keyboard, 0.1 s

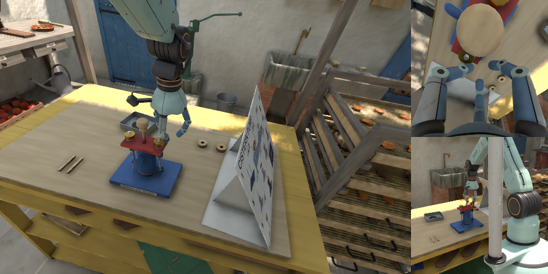R -67 362 444, -1 100 0, 22 0 98, 35, tips 0 -20 144, 24 13 146, -24 14 147. Base. Camera 547, 7 63 77, 99 -11 0

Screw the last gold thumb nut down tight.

> a3 s5 z5 thumb 0 -1 0
